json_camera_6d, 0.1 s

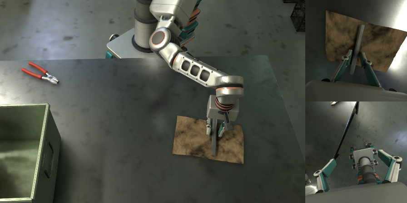R -257 -456 1326, -2 59 81, -68 -60 42, 144. L 234 110 1240, -2 59 81, -99 -13 7, 31. Camera 1083, 2 -59 -81
{"right": {"position": [-0.257, -0.456, 1.326], "rotation": [-0.733, 0.539, -0.415, -0.680, -0.600, 0.421], "gripper": 0.144}, "left": {"position": [0.234, 0.110, 1.240], "rotation": [-0.145, 0.796, -0.587, -0.989, -0.130, 0.068], "gripper": 0.031}}

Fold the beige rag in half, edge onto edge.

{"right": {"position": [-0.257, -0.456, 1.326], "rotation": [-0.733, 0.539, -0.415, -0.680, -0.600, 0.421], "gripper": 0.144}, "left": {"position": [0.231, 0.100, 1.225], "rotation": [-0.145, 0.795, -0.588, -0.989, -0.131, 0.068], "gripper": 0.034}}
